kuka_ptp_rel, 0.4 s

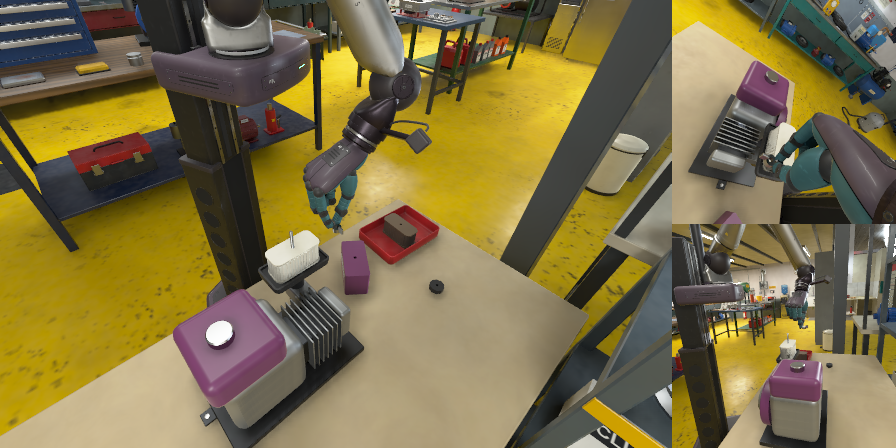R joints 40 51 27 107 -67 64 158, 397 -230 299, 0 0 -100, -58 -82 0, 0, tips 15 38 124, 17 53 125, 7 44 64, -10 43 56, -22 42 52. Torso joints 887. Base. Camera 589 -616 674, -32 67 -67, 90 44 1

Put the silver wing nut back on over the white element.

PTP_REL {A1 5.51, A2 -2.35, A3 -2.01, A4 3.76, A5 2.60, A6 -1.26, A7 2.86}
SET_thumb({thumb_x 0.0, thumb_y -5.1, thumb_z 1.6})
SET_index({index_x -1.3, index_y 4.4, index_z 2.8})
SET_middle({middle_x 0.0, middle_y 0.5, middle_z 0.2})
SET_ring({ring_x 0.1, ring_y -1.0, ring_z 0.9})
SET_little({little_x 0.3, little_y -0.7, little_z -0.1})
